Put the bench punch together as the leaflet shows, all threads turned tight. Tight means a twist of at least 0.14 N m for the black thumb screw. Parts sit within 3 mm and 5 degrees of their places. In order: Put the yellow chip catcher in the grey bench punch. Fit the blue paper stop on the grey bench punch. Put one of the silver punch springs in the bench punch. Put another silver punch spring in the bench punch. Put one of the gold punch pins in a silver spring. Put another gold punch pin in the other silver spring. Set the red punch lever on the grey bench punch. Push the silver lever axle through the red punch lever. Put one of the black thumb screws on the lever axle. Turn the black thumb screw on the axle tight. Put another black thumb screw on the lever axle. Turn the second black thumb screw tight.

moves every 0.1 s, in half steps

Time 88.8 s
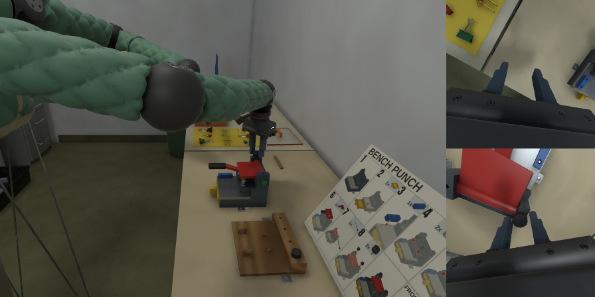C524 R533608484500600500426500567032e476529372 L486597536531594514541500409044e372522606

R498496497500474500500
R499496498500494500500
R499496498500500500489
hold
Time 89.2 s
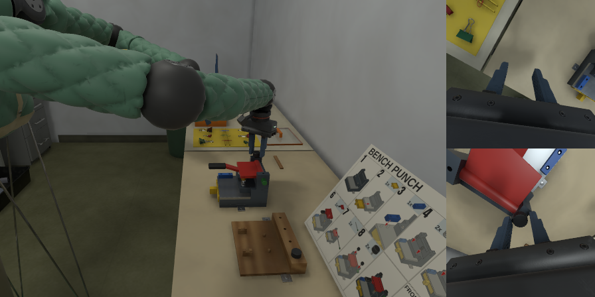C524 R533608484500600500418500557032e476528373 L486597536531594514541500409044e372522606

hold
R496498498
hold
R496498498500500500497
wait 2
R496498498500546500500
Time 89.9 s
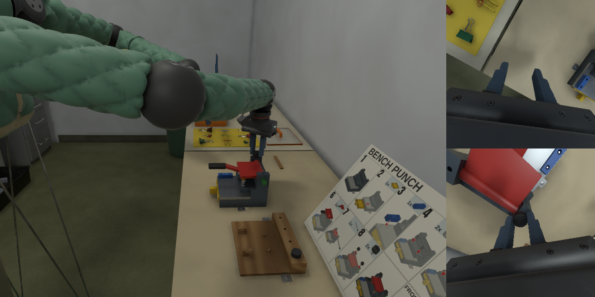C524 R533608484500600500420500560023e476528372 L486597536531594514541500409044e372522606

R496498498500592500500e490524521
R496498498500614500500
R496498498500618500500
R494498499500616500500
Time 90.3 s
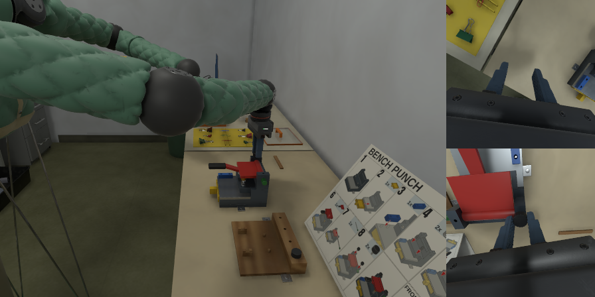C524 R533608484500600500487500599023e475531372 L486597536531594514541500409044e372522606

R494498499502618499500
R496498501502618499500e488528522
R496496501500618500500
R496496501501618502500
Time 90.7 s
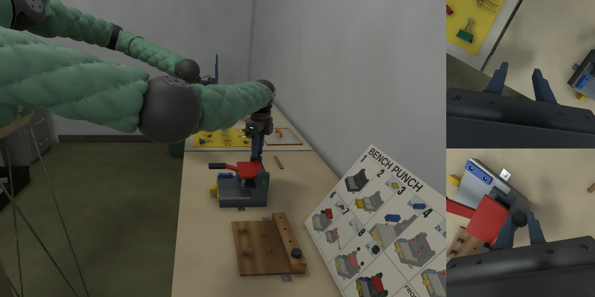C524 R533608484500600499566501576023e474535372 L486597536531594514541500409044e372522606

R496496501503616501500
R496496501502614499500
R497496502502616499500e487528528
R497496502502618499500
